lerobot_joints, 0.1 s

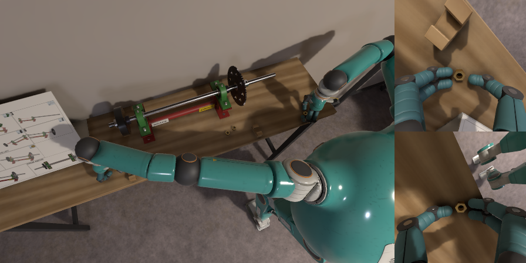R joints 119 55 -72 133 -81 88 132, 341 -61 -1, -1 1 -100, -89 45 2, 26, tips 0 -22 129, 12 21 130, -12 21 130. L joints 100 95 -101 20 -53 87 75, 392 781 -1, 1 0 -100, -62 78 -1, 25, tips 0 22 129, 12 -20 130, -12 -20 130. Torso joints 333. Base. Camera 70 566 841, 39 -16 -91, -36 -93 1
{"right_j1.pos": 119.0, "right_j2.pos": 54.5, "right_j3.pos": -71.5, "right_j4.pos": 133.0, "right_j5.pos": -81.3, "right_j6.pos": 88.2, "right_j7.pos": 131.9, "right_grip.pos": 21, "right_thumb_x.pos": 0.0, "right_thumb_y.pos": -21.9, "right_thumb_z.pos": 128.9, "right_index_x.pos": 11.5, "right_index_y.pos": 21.2, "right_index_z.pos": 130.3, "right_middle_x.pos": -11.5, "right_middle_y.pos": 21.0, "right_middle_z.pos": 130.4, "left_j1.pos": 99.7, "left_j2.pos": 95.1, "left_j3.pos": -100.7, "left_j4.pos": 20.4, "left_j5.pos": -53.1, "left_j6.pos": 87.4, "left_j7.pos": 75.4, "left_grip.pos": 20, "left_thumb_x.pos": 0.0, "left_thumb_y.pos": 22.1, "left_thumb_z.pos": 129.1, "left_index_x.pos": 11.5, "left_index_y.pos": -20.4, "left_index_z.pos": 130.1, "left_middle_x.pos": -11.5, "left_middle_y.pos": -20.5, "left_middle_z.pos": 130.3, "t1.pos": 333.3, "forward.pos": 0.0, "left.pos": 0.0, "turn_left.pos": 0.0}

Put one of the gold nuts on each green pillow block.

{"right_j1.pos": 118.8, "right_j2.pos": 54.4, "right_j3.pos": -71.7, "right_j4.pos": 132.9, "right_j5.pos": -81.5, "right_j6.pos": 88.1, "right_j7.pos": 131.9, "right_grip.pos": 20, "right_thumb_x.pos": 0.0, "right_thumb_y.pos": -20.0, "right_thumb_z.pos": 129.3, "right_index_x.pos": 11.5, "right_index_y.pos": 19.3, "right_index_z.pos": 130.5, "right_middle_x.pos": -11.5, "right_middle_y.pos": 19.1, "right_middle_z.pos": 130.5, "left_j1.pos": 98.1, "left_j2.pos": 92.9, "left_j3.pos": -100.4, "left_j4.pos": 16.1, "left_j5.pos": -51.9, "left_j6.pos": 88.5, "left_j7.pos": 73.5, "left_grip.pos": 20, "left_thumb_x.pos": 0.0, "left_thumb_y.pos": 20.4, "left_thumb_z.pos": 130.0, "left_index_x.pos": 11.5, "left_index_y.pos": -19.2, "left_index_z.pos": 131.1, "left_middle_x.pos": -11.5, "left_middle_y.pos": -18.7, "left_middle_z.pos": 131.2, "t1.pos": 333.0, "forward.pos": 0.0, "left.pos": 0.1, "turn_left.pos": 0.0}
